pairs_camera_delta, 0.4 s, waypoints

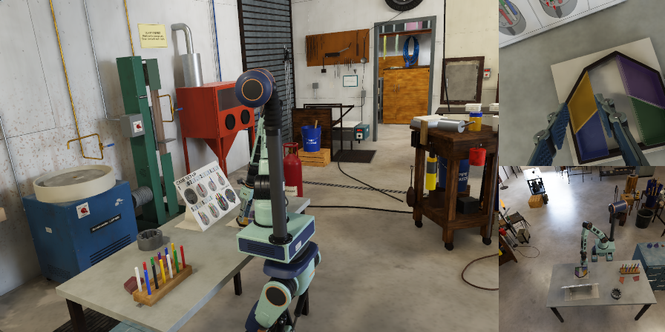R -27 263 1971, -19 89 41, 51 -27 81, 45. Base. Camera 850, -8 -96 -28

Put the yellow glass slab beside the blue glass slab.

position x=+1 y=+8 z=+2 grip=-11 | base forward=+0 left=+0 turn_left=+0.0
